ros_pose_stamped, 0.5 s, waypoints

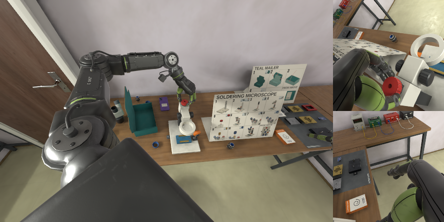R 633 -281 272, 66 17 -73, 25 -97 0, 96, tips 15 -11 123, 23 103 125, 7 105 125, -10 40 66, -21 39 59. L 465 274 238, 0 0 -100, -23 97 0, 29, tips 17 -24 124, 23 -68 125, 6 -69 125, -10 -42 56, -22 -42 51. Base. Head 43 50. Camera 79 54 668, 48 44 -76, 68 -74 0
right_pose: {position: {x: 0.6327, y: -0.2813, z: 0.2724}, orientation: {x: -0.923, y: -0.118, z: -0.364, w: 0.047}}
right_gripper: {position: 0.0960}
right_thumb: {thumb_x: 0.0151, thumb_y: -0.0107, thumb_z: 0.1232}
right_index: {index_x: 0.0230, index_y: 0.1028, index_z: 0.1253}
right_middle: {middle_x: 0.0067, middle_y: 0.1047, middle_z: 0.1254}
right_ring: {ring_x: -0.0101, ring_y: 0.0402, ring_z: 0.0661}
right_little: {little_x: -0.0212, little_y: 0.0387, little_z: 0.0591}
left_pose: {position: {x: 0.4649, y: 0.2736, z: 0.2378}, orientation: {x: -0.114, y: 0.994, z: 0.001, w: 0.003}}
left_gripper: {position: 0.0291}
left_thumb: {thumb_x: 0.0169, thumb_y: -0.0243, thumb_z: 0.1239}
left_index: {index_x: 0.0233, index_y: -0.0679, index_z: 0.1248}
left_middle: {middle_x: 0.0061, middle_y: -0.0689, middle_z: 0.1251}
left_ring: {ring_x: -0.0101, ring_y: -0.0420, ring_z: 0.0561}
left_little: {little_x: -0.0218, little_y: -0.0418, little_z: 0.0511}
base: {forward: 0.0000, left: 0.0000, turn_left: 0.000}
head: {pan: 0.743, tilt: 0.866}

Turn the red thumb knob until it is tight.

right_pose: {position: {x: 0.6331, y: -0.2811, z: 0.2722}, orientation: {x: -0.923, y: -0.118, z: -0.363, w: 0.047}}
right_thumb: {thumb_x: 0.0153, thumb_y: -0.0113, thumb_z: 0.1238}
right_index: {index_x: 0.0232, index_y: 0.1047, index_z: 0.1252}
right_middle: {middle_x: 0.0067, middle_y: 0.1048, middle_z: 0.1254}
right_ring: {ring_x: -0.0101, ring_y: 0.0402, ring_z: 0.0658}
right_little: {little_x: -0.0208, little_y: 0.0391, little_z: 0.0583}
left_pose: {position: {x: 0.4674, y: 0.2724, z: 0.2383}, orientation: {x: 0.415, y: 0.910, z: 0.001, w: 0.001}}
left_gripper: {position: 0.0142}
left_thumb: {thumb_x: 0.0138, thumb_y: -0.0404, thumb_z: 0.1199}
left_index: {index_x: 0.0226, index_y: -0.0626, index_z: 0.1236}
left_middle: {middle_x: 0.0057, middle_y: -0.0610, middle_z: 0.1226}
left_ring: {ring_x: -0.0101, ring_y: -0.0429, ring_z: 0.0557}
left_little: {little_x: -0.0212, little_y: -0.0415, little_z: 0.0511}
base: {forward: -0.0001, left: 0.0000, turn_left: 0.000}
